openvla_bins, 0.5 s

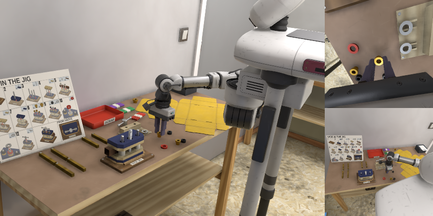R -11 103 1600, -9 92 37, -76 -30 58, 22. Base. Camera 1547, 9 -93 -37

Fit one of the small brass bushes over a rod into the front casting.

112 89 71 128 128 128 0 128 128 128
